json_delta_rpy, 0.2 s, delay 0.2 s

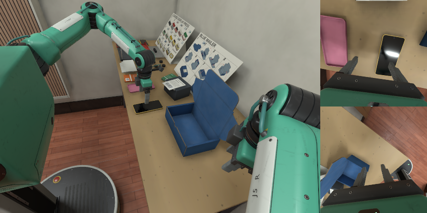R 627 -240 216, 1 16 -99, -70 -70 -12, 44. L 513 261 46, -1 0 -100, 7 -100 0, 94. Base. Camera 365 -372 573, 27 68 -68, 95 -29 8

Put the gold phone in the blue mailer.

{"right": {"position": {"x": 0.1, "y": -0.9, "z": -0.3}}, "left": {"position": {"x": 1.6, "y": -11.4, "z": -8.9}}}
